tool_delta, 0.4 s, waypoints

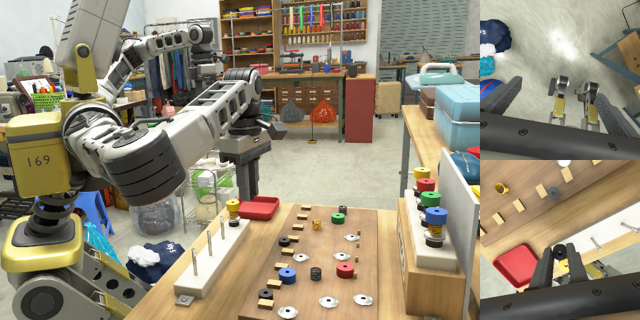R 2 275 732, 1 100 0, -57 1 -82, 20. L -119 165 1263, 0 100 0, 38 0 -92, 110. Base. Camera 377, -2 27 96, 100 6 0

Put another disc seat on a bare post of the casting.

R479562510499499468480 L500500500500500500500 B500500500
